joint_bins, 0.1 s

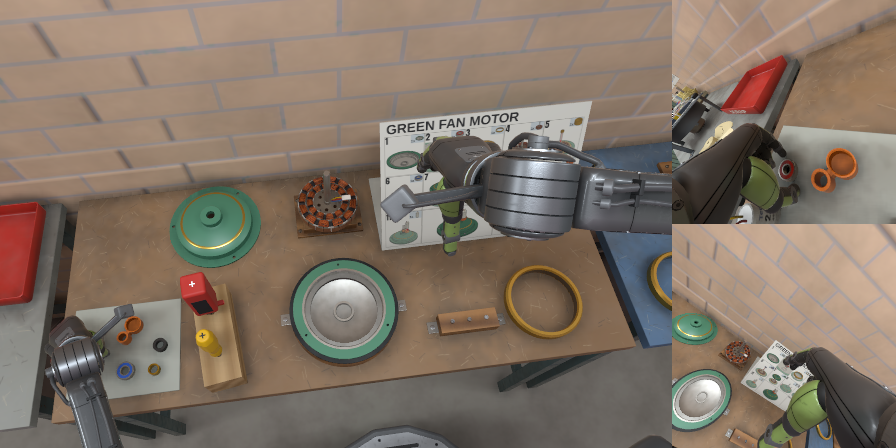R joints 128 17 -83 96 91 -97 79, 426 6 1261, 0 0 -100, 100 0 0, 96, tips 15 -12 123, 24 105 124, 6 106 125, -10 40 67, -21 39 59. L joints 7 46 13 76 25 -62 29, 446 624 800, 1 1 -100, -71 -70 -1, 27, tips 15 -18 124, 15 -76 125, 6 -44 74, -10 -40 66, -21 -39 60. Torso joints 432. Base. Camera 139 171 1799, 45 -6 -89, -13 -99 0

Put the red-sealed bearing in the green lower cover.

128 128 128 128 128 128 128 255 128 128 128 128 128 128 128 128 128 128 128 128 128 128 128 128 128 128 128 128 128 128 29 128 126 128 128 130 128 128 128 128 128 128 128 128 128 128 128 128 128 128
